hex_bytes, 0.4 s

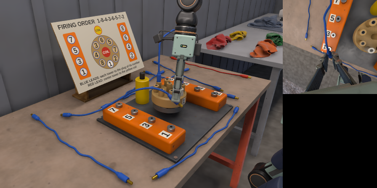R 108 334 660, -11 97 -22, 14 23 96, 16. Base. Camera 1311, 0 45 89, 100 0 0

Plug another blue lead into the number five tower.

707AF06B988AA6F57EFFE800800800
